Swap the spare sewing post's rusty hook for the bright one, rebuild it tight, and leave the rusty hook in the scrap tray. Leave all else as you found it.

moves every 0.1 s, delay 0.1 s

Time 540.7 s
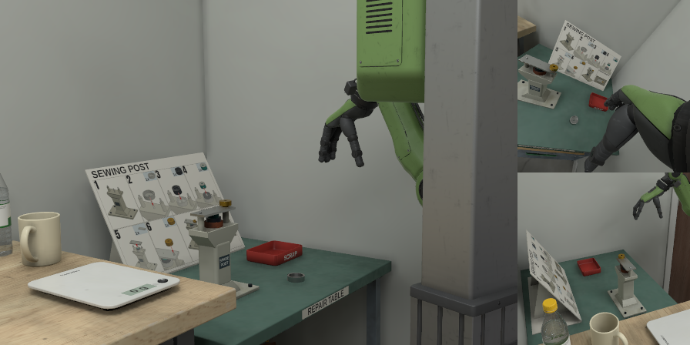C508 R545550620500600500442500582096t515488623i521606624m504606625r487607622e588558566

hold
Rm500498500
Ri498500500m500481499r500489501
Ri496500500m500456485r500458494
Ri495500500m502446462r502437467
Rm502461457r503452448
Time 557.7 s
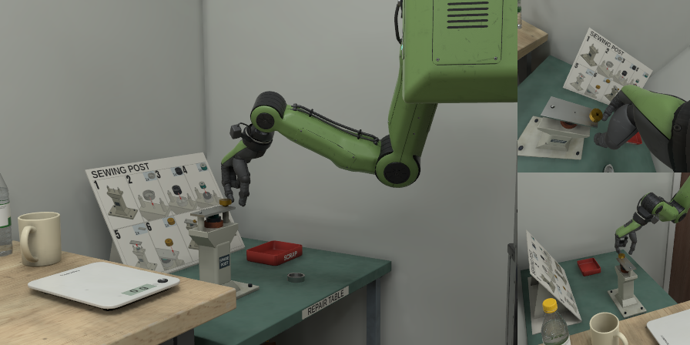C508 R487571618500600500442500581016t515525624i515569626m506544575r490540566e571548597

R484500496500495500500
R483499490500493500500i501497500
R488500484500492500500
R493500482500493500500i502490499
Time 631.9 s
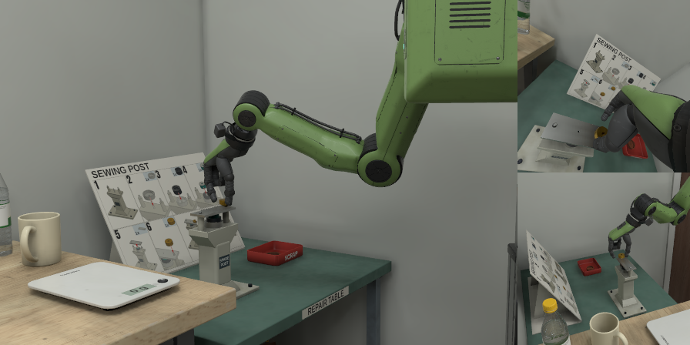C508 R476570620500600500437500578023t515518625i516568625m507543571r490541563e562548596

R506500483500494501500t503511498
R517500479500495500500t497502500m500500501r500500501
R520499482500497500500t495497501m500500502r500500502
R512500495500501500500r500499503
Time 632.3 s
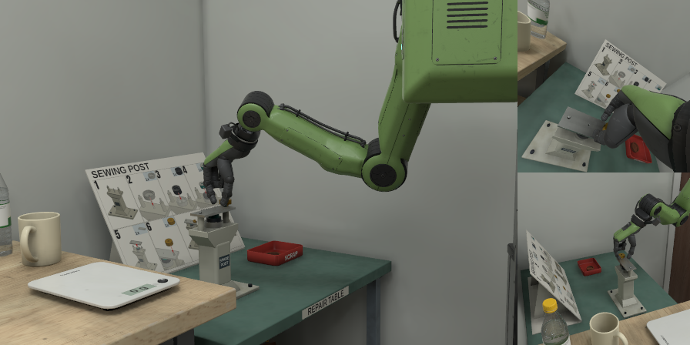C508 R479570614500600500432500573012t518529624i516568625m507543571r490541563e564550593

R504501509500505500500m500500502
R506502515500508499500t499499500
R513501515500509499500i498502500
R521501510500507499500
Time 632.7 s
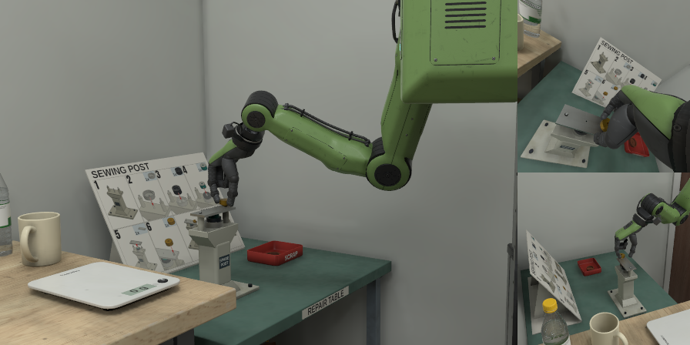C508 R481570616499600500437499577017t515526625i517572626m507543574r490540566e567549594

R521501504500505499500i498493499
R509500508500506499500i499490499
R492499515500507500500i500493499
R481501520500505500500i500498500
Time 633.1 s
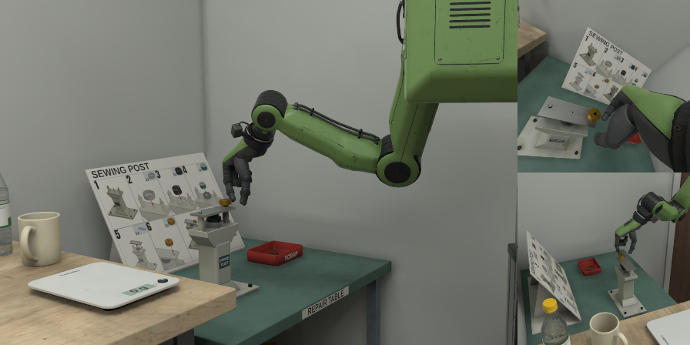C508 R487570620500600500444500583015t515526625i515568625m507543574r490540566e571548598

R480501518i500501500
R489500505500498500500
R496498491500495501500
R493499486500493501500t505505499
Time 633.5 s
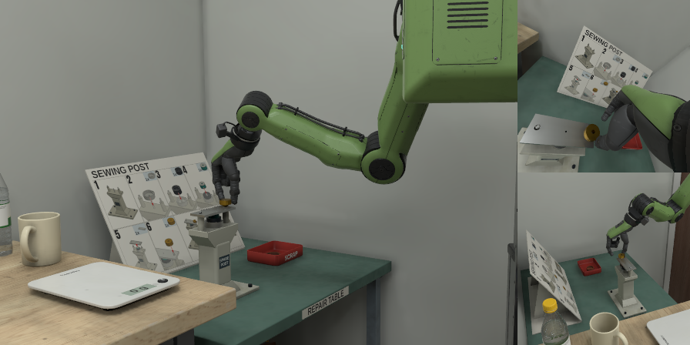C508 R481571624500600500445500583018t510522625i515568625m507543574r490540566e564547599

R487499488500492500500t507504500
R483499494500494500500t508505499
R483499498500496501500t509509499
R493500493500495501500t507512498
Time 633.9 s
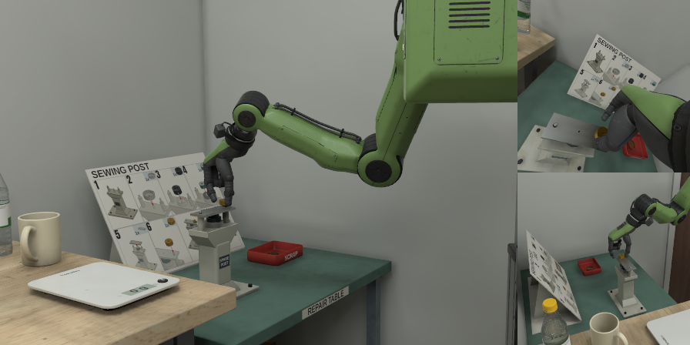C508 R476570620500600500437500578023t515518625i515568625m507543574r490540566e562548596

R506500484500494500500t502511498
R517500479500495500500t498502500
R519499482500497500500t496497501
R512500495500501500500
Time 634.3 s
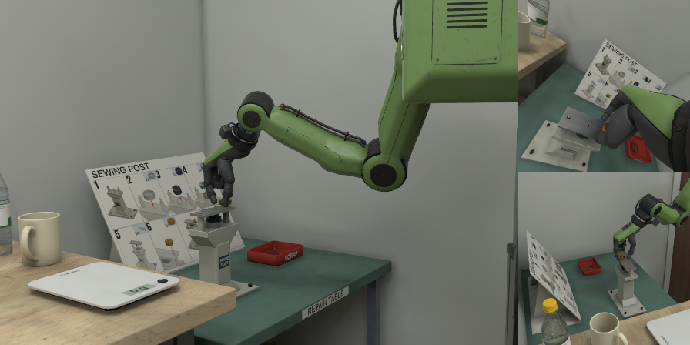C508 R479570614500600500432500573012t518529624i515568625m507543574r490540566e564550593

R505501509500505500500
R507502514500508499500
R514501514500508499500i499499500
R520501509500507499500
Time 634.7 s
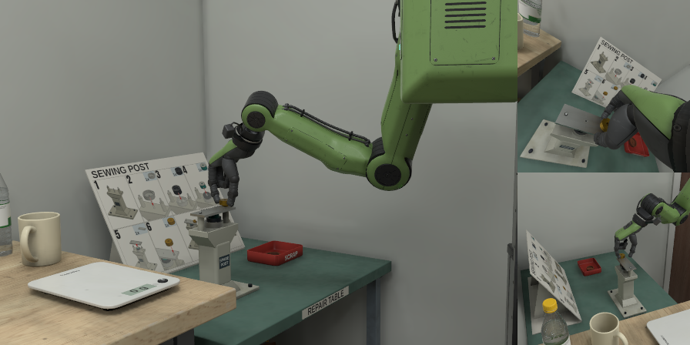C508 R480570615499600500435499576016t515526624i516572626m507543574r490540566e567549594

R520501503500506499500i499491499
R508500507500506500500t500499500i500488498
R494499515500506500500i501491498
R491500513500505499500i500499500
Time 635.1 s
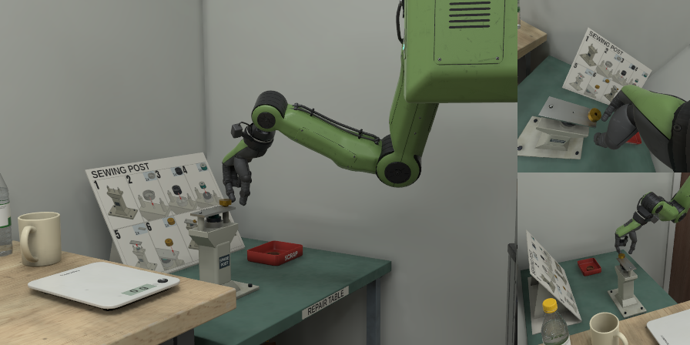C508 R487570620499600500444499583014t515526624i515566625m507543574r490540566e571548598

Ri500502501
Ri500503501
hold
hold
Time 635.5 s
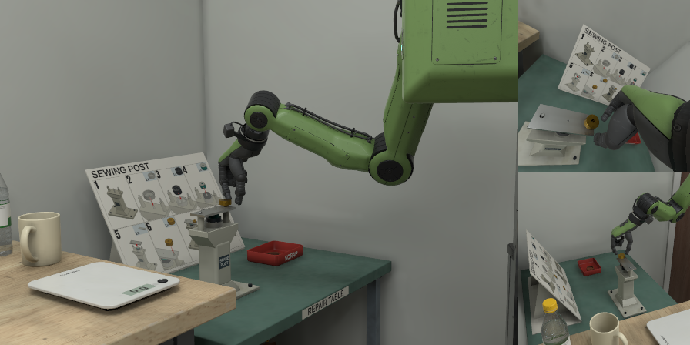C508 R485571622500600500446500584015t515525624i515568626m507543574r490540566e568547599

R499500500
R498501501
hold
hold
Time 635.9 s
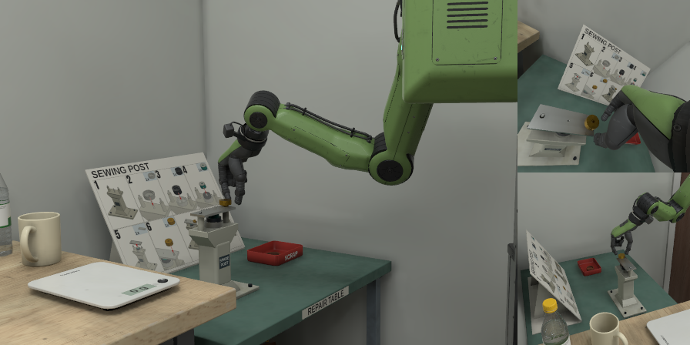C508 R485571622500600500446500584016t515525624i515568626m507543574r490540566e568547599

hold
R491500507
R483500512
R487500503500498500500
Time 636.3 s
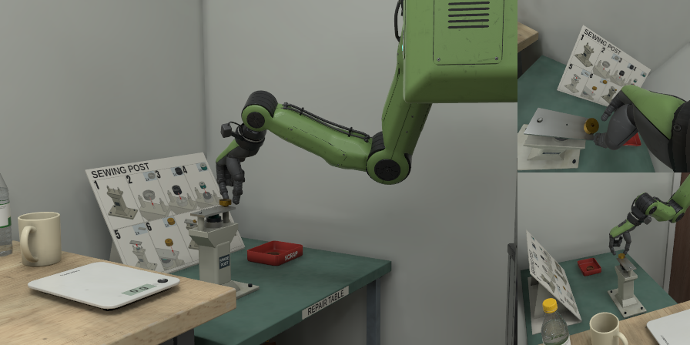C508 R482571624500600500446500584016t515524624i515568626m507543574r490540566e567547599

R494500491500495501500t502504500
R493500487500493501500
R488500488500493501500t508505500
R483500494500494500500t510506500
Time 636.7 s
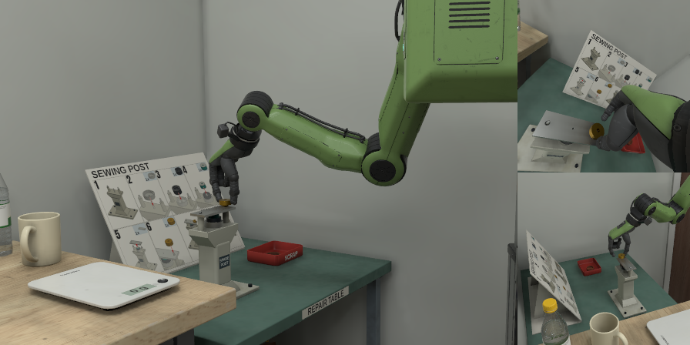C508 R479571621500600500440500580020t508520625i515568626m507543574r490540566e564547597

R482500498500496500500t511510499
R492500493500496501500t508513498
R507500484500494500500t502510498
R518499479500494500500t497500500
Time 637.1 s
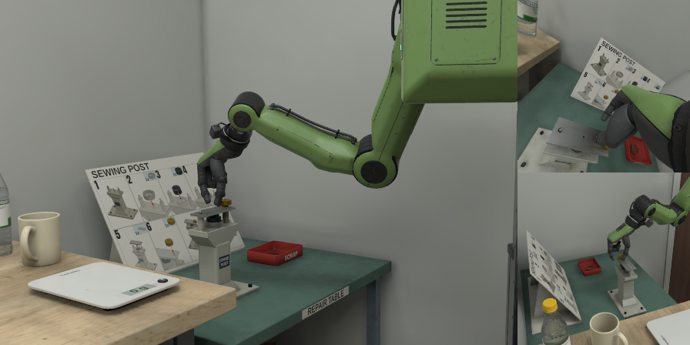C508 R474571618500600500434500575012t520529624i515568626m507543574r490540566e560548594

R520499481t496496501
R512501495500501500500t496495501
R504501510500505500500
R505502515500508499500
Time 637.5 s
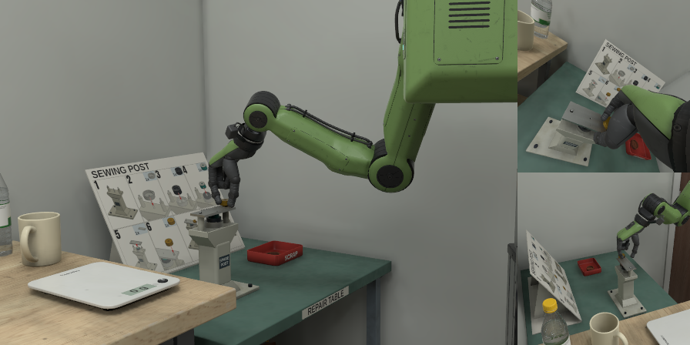C508 R481570613499600500432499574014t516526624i516567625m507543574r490540566e567550593

R513501514500508499500
R520501509500507499500i498499499
R521501503500506499500i498493499
R508500507500506500500i499490498
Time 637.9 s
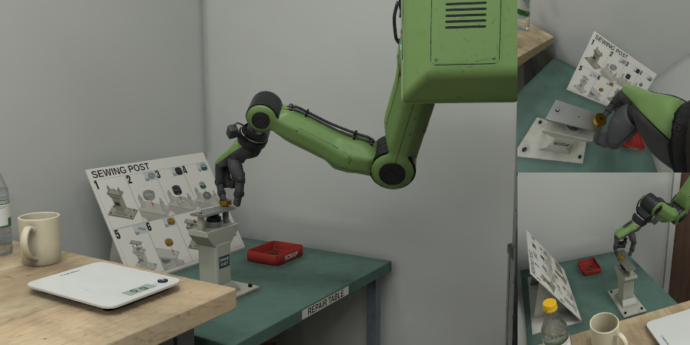C508 R485571618500600500440500580019t515525624i514576626m507543574r490540566e569549596

R492499516500507500500i500491499
R482500520500505499500i501498500
R481501518i500501500
R489500505500498500500i500502500
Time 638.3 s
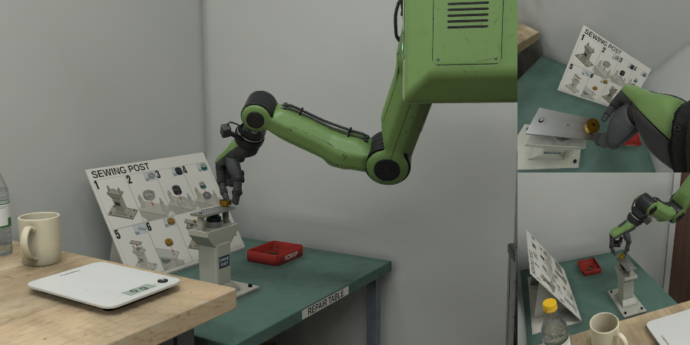C508 R482571624500600500446500584016t514524625i515567625m507543574r490540566e567547599

R495499491500495501500
R493499486500493501500t505506499
R487499488500493501500t507505499
R482499495500494501500t509506499
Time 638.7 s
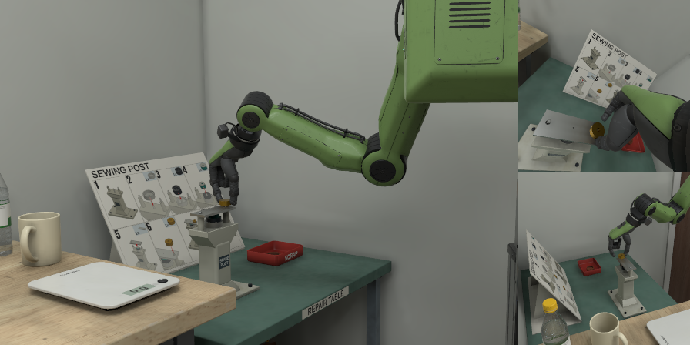C508 R479571621500600500440501580020t509520624i515568625m507543574r490540566e564548597

R483499499500496501500t509510499
R493500493500495500500t506513499
R507501483500494500500t501510499
R517500479500495500500t498500500
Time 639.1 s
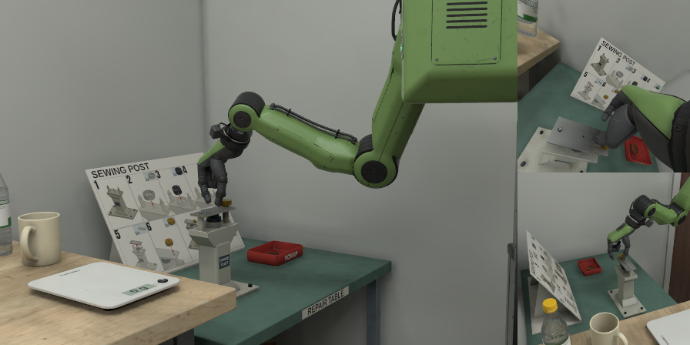C508 R475571618500600500434500575012t519529624i515568625m507543574r490540566e560548594

R520499482500497500500t496496500
R512500495500501500500
R504501509500505500500
R506501515500507499500t499499501
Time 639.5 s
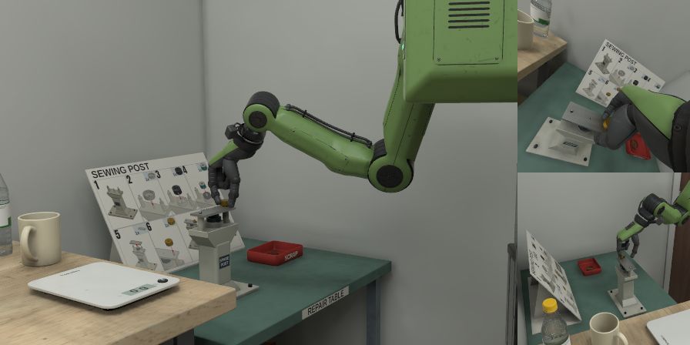C508 R481571613499600500433500574014t516526624i516568625m507543574r490540566e567550593

R513501514500508499500
R520501508500507499500
R520501503500505500500i499492499
R508500508500506500500i500489499
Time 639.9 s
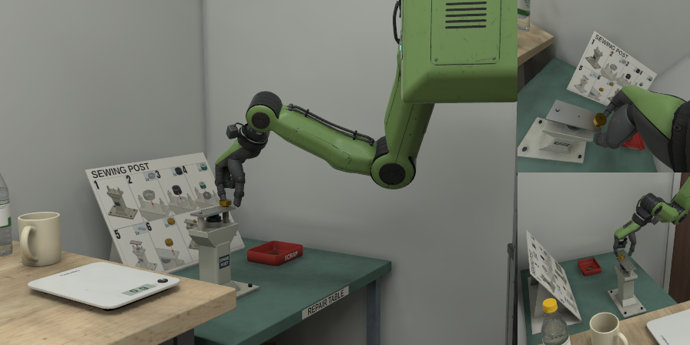C508 R485571618500600500440500580019t515526625i514576626m507543574r490540566e569549596

R494499515500507500500i501490499
R491500513i500498500
Ri500502500
hold
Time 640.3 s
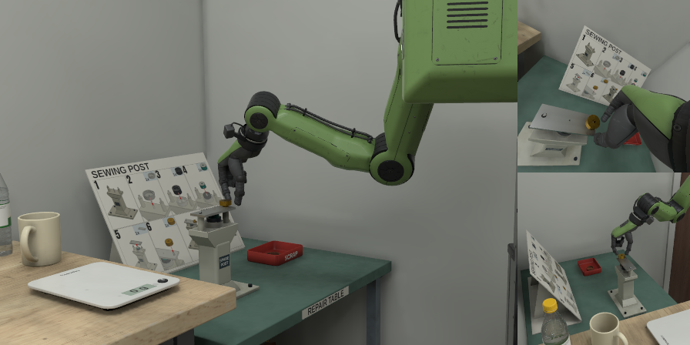C508 R484571622500600500446500584014t515526625i515566625m507543574r490540566e569547598

hold
hold
hold
R491501508500501500500
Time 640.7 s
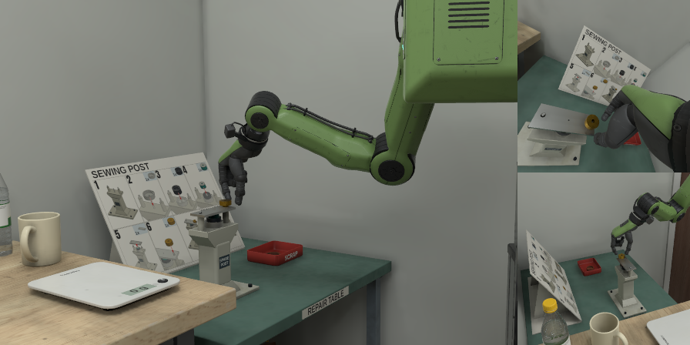C508 R485571622499600500446500584015t515526625i515568625m507543574r490540566e569547599

R484501513
R487500503500498500500
R493499490500494500500
R492499486500493500500t506504499
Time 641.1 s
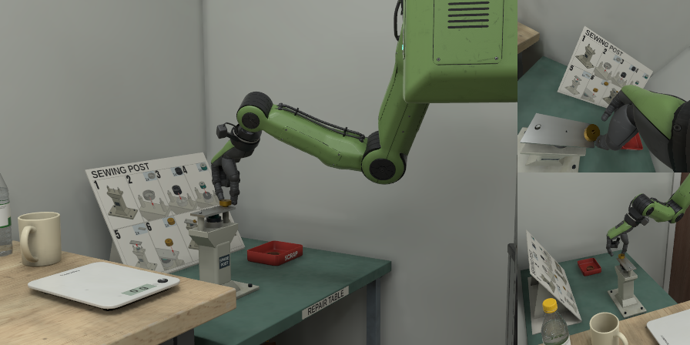C508 R481571624500600500444500583018t509523625i515568625m507543574r490540566e565547599

R488499488500493501500t509503499
R483499494500495501500t510505499
R483499498500496501500t510509499
R493500492500495500500t507512499
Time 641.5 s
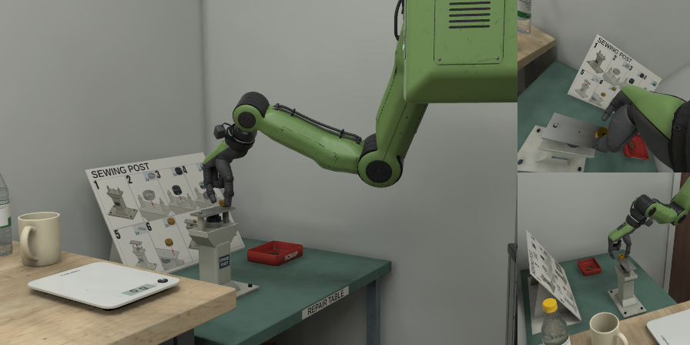C508 R476571620500600500437500578023t516518625i515568625m507543574r490540566e562548595

R506501483500494500500t502510499
R517500479500495500500t498501500
R520499482500497500500t496497500
R512500495500501500500
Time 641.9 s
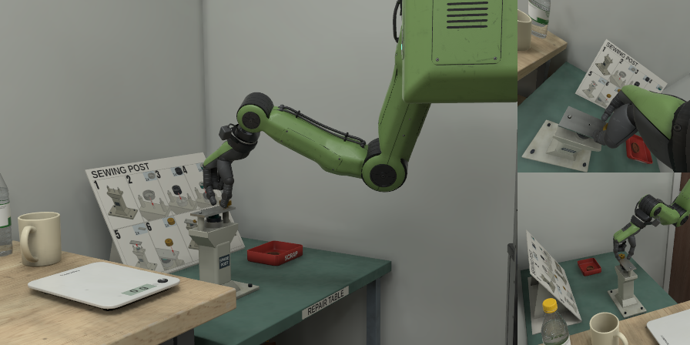C508 R479571614500600500431500573012t518528624i515568625m507543574r490540566e564550593

R504501509500505500500
R505501515500508500500t498499501
R513501514500508499500t499499501
R520501509500507499500i498499500
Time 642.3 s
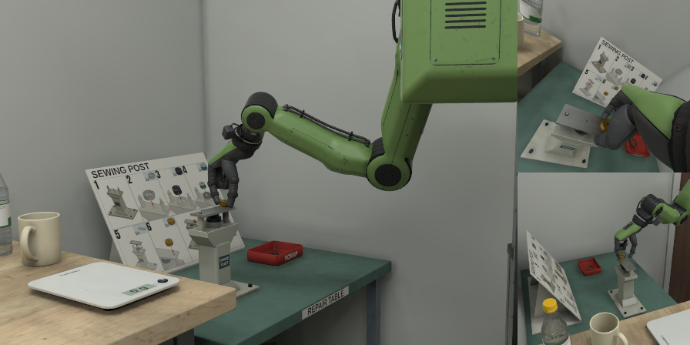C508 R481571616499600500436499577018t515525624i516572626m507543574r490540566e567549594

R521501504500506499500i499493499
R508500508500506500500i500489499
R492499516500506500500i501491499
R482500520500505499500i500498500
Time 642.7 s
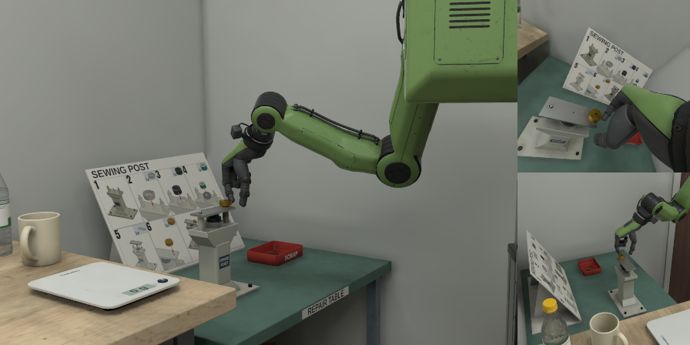C508 R486571620499600500444499583016t515525625i515568625m507543574r490540566e571548597

R481501518i500501500
R489500505500498500500i500502500
R495498491500495501500t502504499
R493499486500493501500t505506499
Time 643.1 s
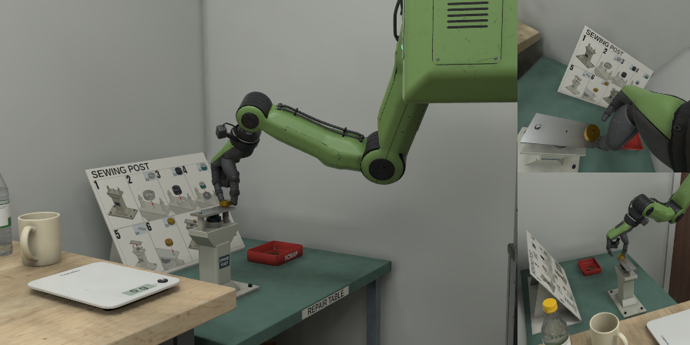C508 R481571624500600500444500583019t510521625i515568625m507543574r490540566e564547599

R487499488500493501500t507505499
R483499494500494501500t509507499
R483499498500496501500t510510499
R493499493500495500500t508514499
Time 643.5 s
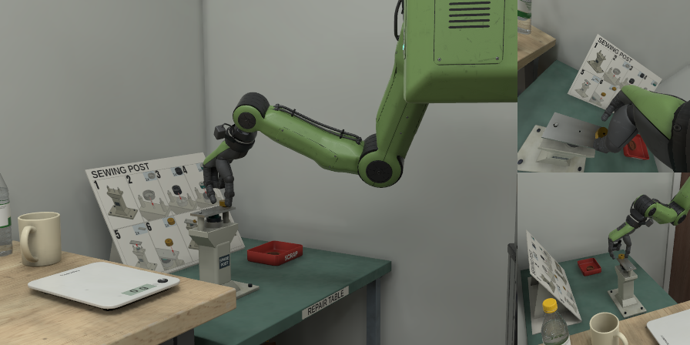C508 R476571620500600500437500577023t514518625i515568625m507543574r490540566e562548595

R506500484500494500500t503512498
R516500479500495500500t498501500
R519499481500497500500t496496501
R512500495500501500500t496495501
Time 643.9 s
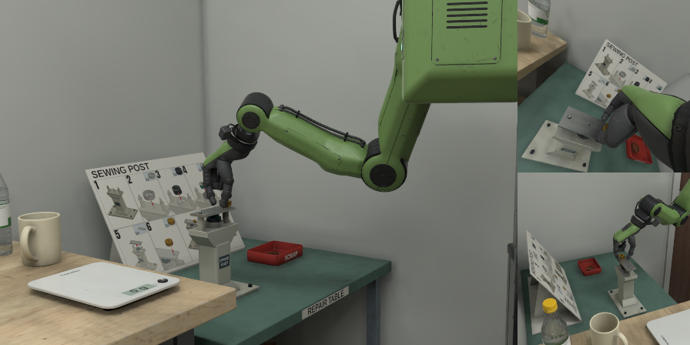C508 R479571614500600500431500573011t518530624i515568625m507543574r490540566e564550593

R505501509500505500500
R506502515500508500500
R513501514500508499500
R521501511500507499500i498506501
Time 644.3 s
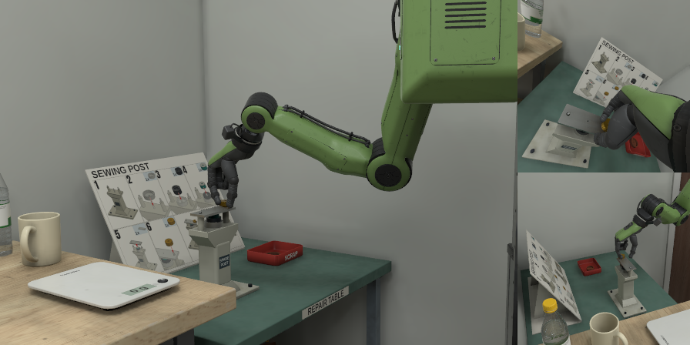C508 R480571615498600500436499577013t515526624i518564625m507543574r490540566e567550594

R525502510500506498500i496504501
R516503516500506498500i495496499
R498500517500505500500i497486498
R484498505500500500500i500494499
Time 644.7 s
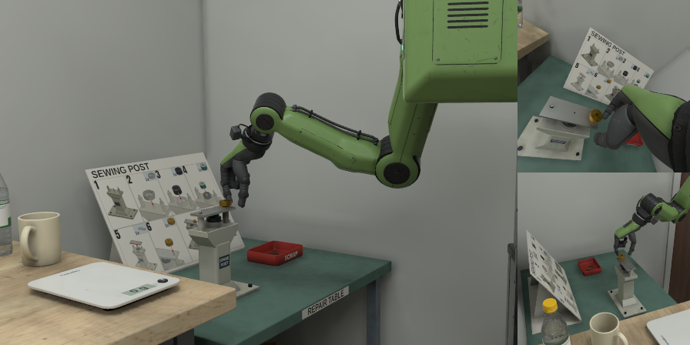C508 R487571620499600500442500582017t515526624i514572626m507543574r490540566e571549597

R481499493500495499500
R488500493500494499500
hold
hold
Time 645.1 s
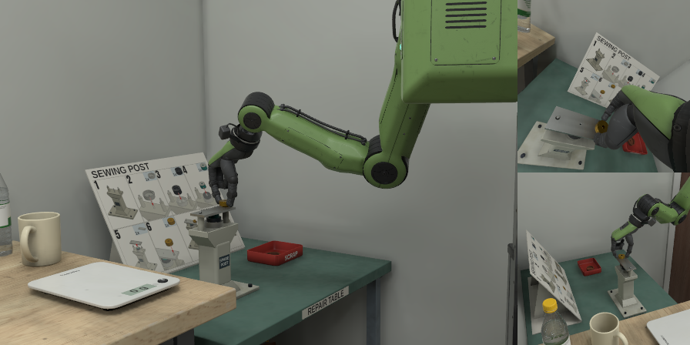C508 R480571619500600500438500579015t515525624i515568625m507543574r490540566e566548596

hold
R500500500
Rt500504500i501495500
hold
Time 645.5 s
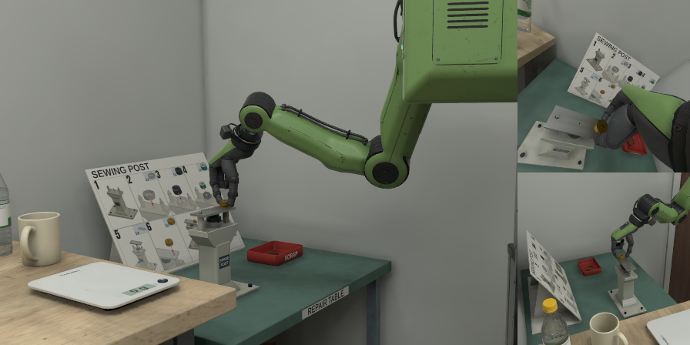C508 R480571619500600500438500579015t515526624i515568625m507543574r490540566e566549596

Rt500504500i500498500
Rt500502499i500497499
Rt500507498i501492498m500501499r500501499
Rt500511497i502487497m500500497r501500497
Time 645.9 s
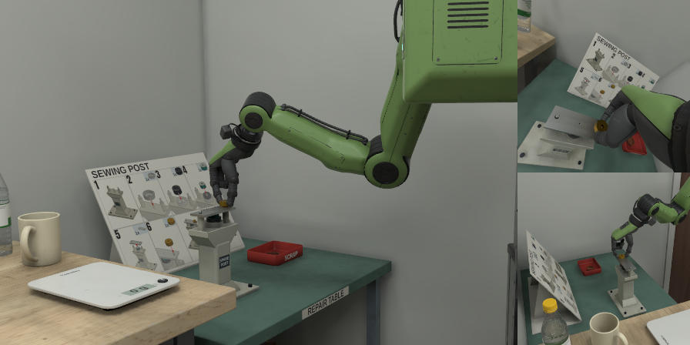C508 R480571619500600500438500579012t516528624i515566625m507543574r490540566e566548596

Rt500512497i502487496m500500497
Ri502487496m500500497r500500497
Rm500500497r500500497
Rm500500497r500500497
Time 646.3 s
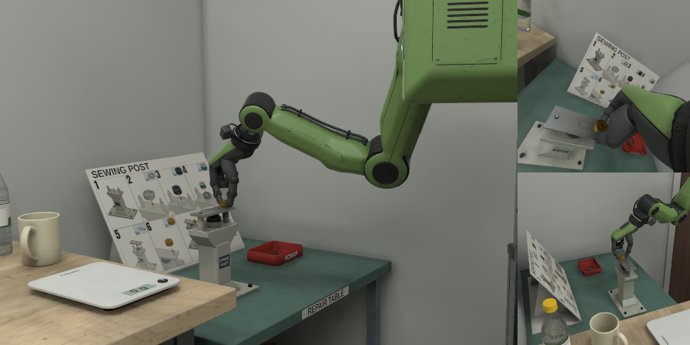C508 R480571619500600500438500579011t516529624i515565625m507543570r490540562e566548596

Rt501512497m500500497r500500497
hold
Rm500500497r500501498
hold
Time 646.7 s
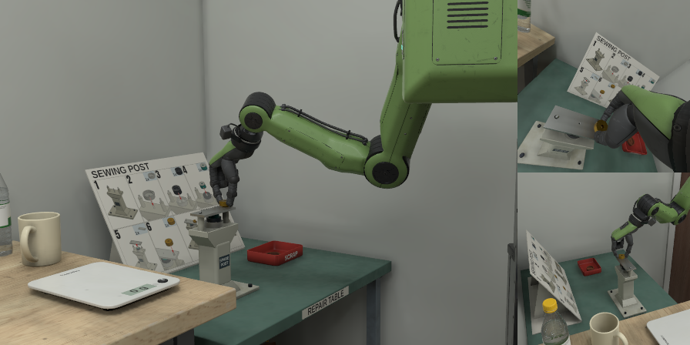C508 R480571619500600500438500579011t516529624i515565625m507543567r490540559e566548596

hold
Rt500512497m500501498r500501498
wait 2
Rm500501499r500501499
hold
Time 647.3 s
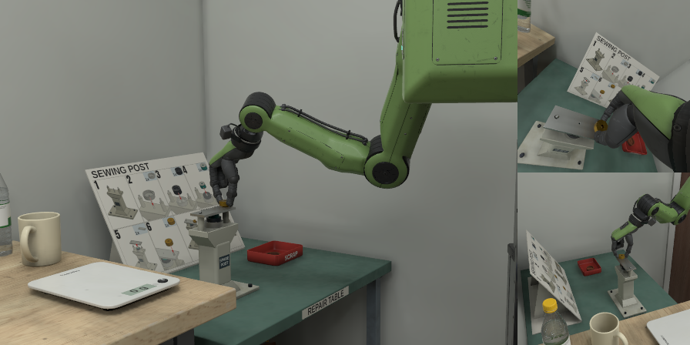C508 R480571619500600500438500579011t516529624i515565625m507545562r490543555e566548596

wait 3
R502499499
hold
R501500499500500500500
hold
hold
Rt501507498i501493498m500500501r500500501
Rt500496500i500504500m500500502r500499502
Rt498495500i501504500m500500503
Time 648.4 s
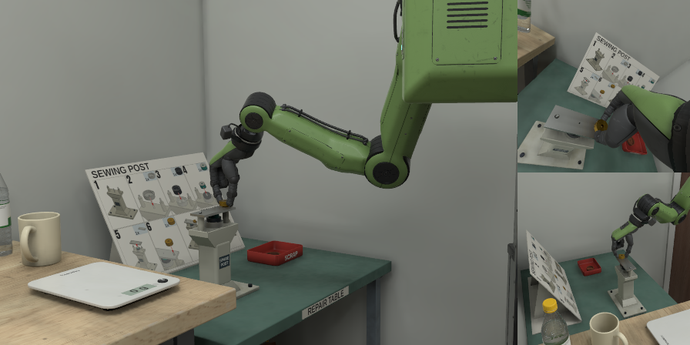C508 R481571619500600500438500579011t516529624i515566625m507545562r490543555e566549596

Rt493497500i507502500r500499502
Rt487502500i512498500m500500502r500500502
Rt486506500i514494500m500499502r500500502
Rt490508500i509493500
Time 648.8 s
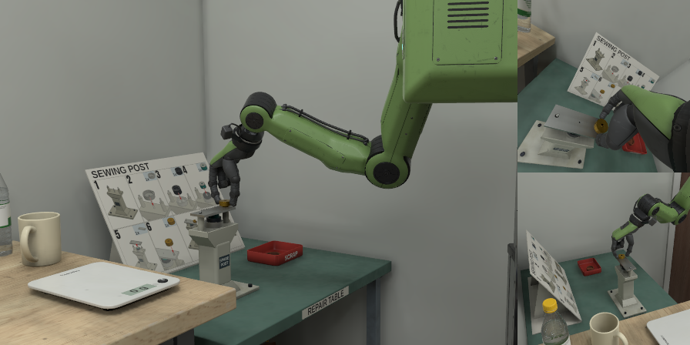C508 R481571619500600500438500579016t509526624i523569625m507545566r490542558e566549596

Rt499509500i501491499r500500501
Rt507512499i495488497m500500501r500500501
Rt511513498i493486496
Rt512508499i494490497
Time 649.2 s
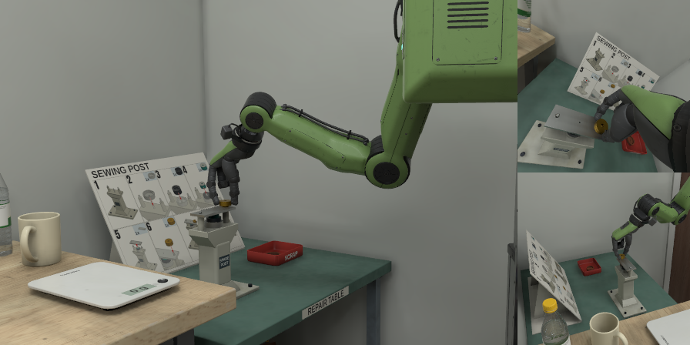C508 R481571619500600500438500579002t501535624i530559625m507544567r490542560e566549596

Rm500500501r500500501
Rt512508498i493491496
Rt513509498
Rt514510497i493490496
R502499501500501500500t514511496i493490496
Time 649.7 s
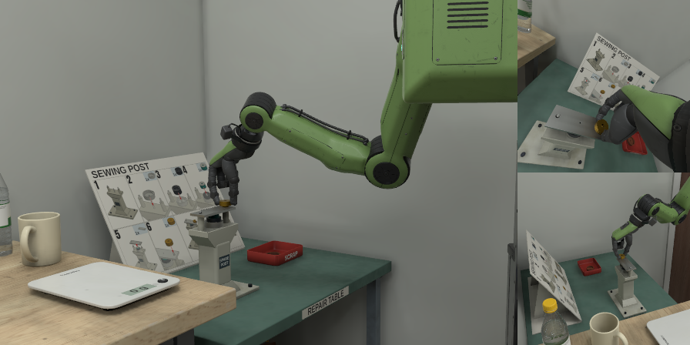C508 R480571618500600500438500578005t504533624i526561625m507544568r490542561e566549596

Rt513513496i494489496
Rt513513496i495488496
hold
Rt508512497i498490497
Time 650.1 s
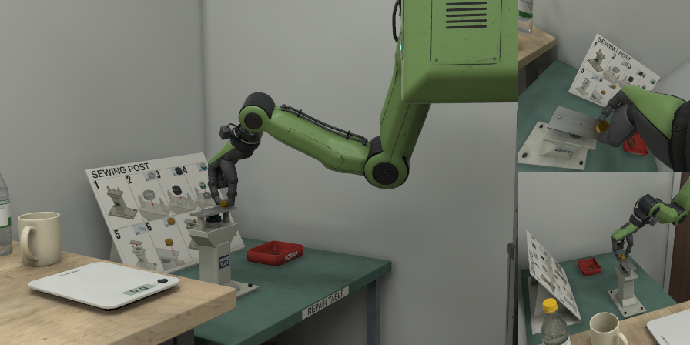C508 R480571618499600500438500578009t509530624i519563626m507544568r490542561e566549595

Rt502502499i498498499
Rt501494500i497505500
Rt501493500i497506500
R503500502
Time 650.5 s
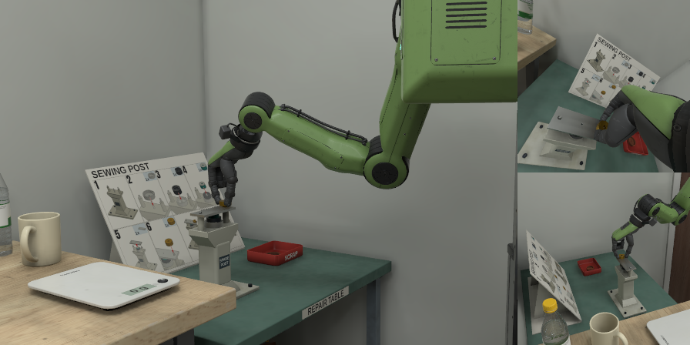C508 R480571618500600500438500579011t517530624i515567626m507544568r490542561e566549596

Ri500501499
Rt499499500
R499500499t499500500
Rm500500502r500500501
